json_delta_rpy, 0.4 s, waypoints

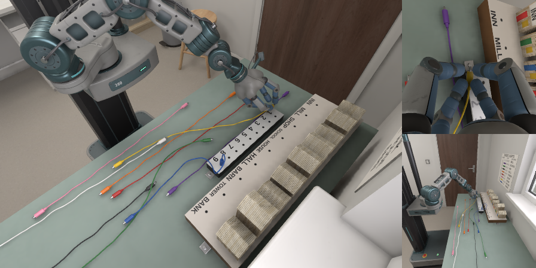R 600 302 793, 55 40 -73, 62 -78 3, 20, tips 0 -23 157, 21 0 157, 0 16 157, -16 0 157. Camera 841 -270 1404, -43 41 -80, 74 68 -5

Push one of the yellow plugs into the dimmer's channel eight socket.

{"arm": {"position": {"x": 1.1, "y": -4.3, "z": -6.1}, "rotation": {"roll": 10.5, "pitch": -3.1, "yaw": 6.7}, "grip": 0.15, "thumb": {"thumb_x": 0.0, "thumb_y": 1.1, "thumb_z": 0.0}, "index": {"index_x": -0.4, "index_y": 0.0, "index_z": 0.0}, "middle": {"middle_x": 0.0, "middle_y": 6.2, "middle_z": 0.3}, "ring": {"ring_x": -3.3, "ring_y": 0.0, "ring_z": 0.8}}}
